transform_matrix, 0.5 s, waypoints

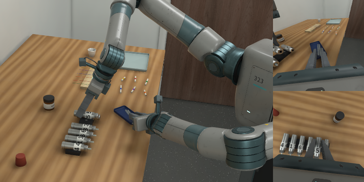R 488 -554 63, 25 -34 -91, -81 -58 0, 24. L 314 -439 29, -35 -85 -40, -93 38 0, 16. Camera 1325 427 876, -66 -57 -48, -68 73 8
right matrix: 0.529 -0.812 0.246 0.488 -0.736 -0.584 -0.342 -0.554 0.421 0.000 -0.907 0.063; gripper: 0.024
left matrix: -0.147 -0.926 -0.347 0.314 -0.372 0.377 -0.848 -0.439 0.916 0.004 -0.400 0.029; gripper: 0.016

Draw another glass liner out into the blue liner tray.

right matrix: 0.529 -0.812 0.245 0.488 -0.737 -0.583 -0.342 -0.554 0.421 0.000 -0.907 0.048; gripper: 0.000
left matrix: -0.130 -0.942 -0.311 0.330 -0.361 0.337 -0.869 -0.438 0.923 0.000 -0.384 0.045
